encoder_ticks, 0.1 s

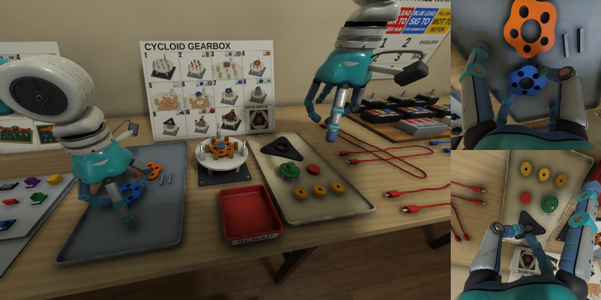R joints 74 68 -79 114 87 -76 2, 419 -274 137, 1 1 -100, 51 86 1, 7, tips 0 -13 120, 94 0 111, 0 8 119, -94 0 111. L joints 61 43 -79 106 -113 78 11, 390 160 18, 0 0 -100, 40 -91 0, 52, tips 0 32 122, 75 0 122, 0 -33 122, -76 0 122. Torso joints 460. Base. Head -10 38. Camera 162 -15 286, 77 -14 -62, -18 -98 0
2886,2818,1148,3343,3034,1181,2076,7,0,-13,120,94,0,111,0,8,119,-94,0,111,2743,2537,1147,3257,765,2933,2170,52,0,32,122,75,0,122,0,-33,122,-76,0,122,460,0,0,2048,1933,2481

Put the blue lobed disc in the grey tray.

2886,2818,1147,3342,3034,1181,2076,20,0,-17,123,96,0,109,0,17,123,-96,0,109,2741,2535,1146,3252,763,2931,2168,37,0,10,114,76,0,122,0,-1,108,-76,0,122,460,0,0,2048,1933,2481
